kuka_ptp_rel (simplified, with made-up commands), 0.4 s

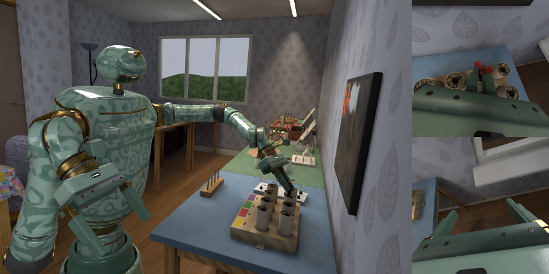R joints 32 31 30 137 150 164 111, 455 -409 242, 71 1 -70, 0 -100 -1, 110. L joints 108 36 -107 86 79 -44 53, 701 150 167, 65 -29 -70, -41 -91 0, 11. Torso joints 255. Base. Camera 730 -740 502, -36 91 -20, 93 37 5

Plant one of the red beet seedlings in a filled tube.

R: PTP_REL {A1 -0.01, A2 -0.12, A3 0.05, A4 -0.12, A5 0.00, A6 -0.13, A7 -0.08}
L: PTP_REL {A1 -2.29, A2 -2.77, A3 0.20, A4 -2.42, A5 -2.96, A6 0.84, A7 2.10}
L: GRIP(10.2)
